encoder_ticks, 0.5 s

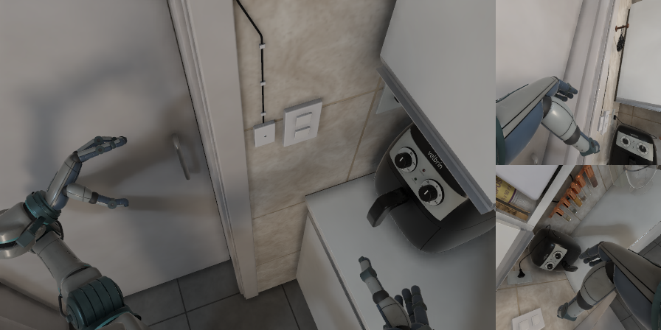R joints 127 55 117 97 53 122 -76, 483 -171 493, 59 75 -30, 45 -62 -64, 93, tips 15 -10 122, 21 103 119, 4 105 123, -13 105 119, -28 101 98. L joints 155 107 117 142 -59 -95 114, 266 279 480, 84 -46 -28, -53 -59 -61, 93, tips 15 10 122, 21 -103 119, 4 -105 123, -13 -106 119, -28 -102 98. Torso joints 785. Camera 226 -187 1116, 30 43 -85, 77 -63 -4
3493,2673,3376,3151,2648,3434,1185,93,15,-10,122,21,103,119,4,105,123,-13,105,119,-28,101,98,3811,3268,3381,3666,1375,971,3348,93,15,10,122,21,-103,119,4,-105,123,-13,-106,119,-28,-102,98,785

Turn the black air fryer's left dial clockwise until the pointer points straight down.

3487,2680,3379,3162,2650,3430,1191,93,15,-10,122,21,103,119,4,105,123,-13,105,119,-28,101,98,3817,3278,3377,3674,1377,973,3346,93,15,10,122,21,-103,119,4,-105,123,-13,-106,119,-28,-102,98,809
